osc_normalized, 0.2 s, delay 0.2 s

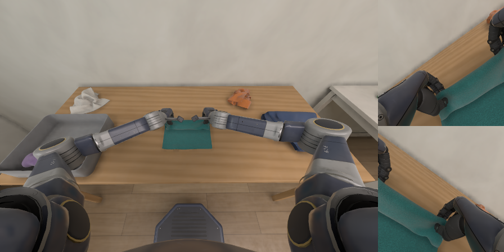R 595 -94 858, 19 9 -98, 98 3 19, 8, tips 16 36 124, 21 60 125, 4 58 125, -13 54 122, -28 55 109. L 591 104 857, 18 -9 -98, -98 3 -19, 9, tips 17 -35 123, 21 -59 125, 4 -59 125, -12 -55 122, -28 -55 109. Base. Head 0 52. Camera 110 0 1427, 62 0 -79, 0 -100 0

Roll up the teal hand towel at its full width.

[-0.048, -0.003, 0.014, 0.010, -0.173, -0.011, 1.00, 0.000, 0.000, 0.000, 0.000, 0.000, 0.000, 0.000, 0.000, 0.000, 0.000, 0.000, 0.000, 0.000, 0.000, 0.000, -0.051, 0.001, 0.014, -0.014, -0.167, 0.012, 1.00, 0.000, 0.000, 0.000, 0.000, 0.000, 0.000, 0.000, 0.000, 0.000, 0.000, 0.000, 0.000, 0.003, 0.006, 0.000, 0.000, 0.000, 0.000, 0.000, 0.000]
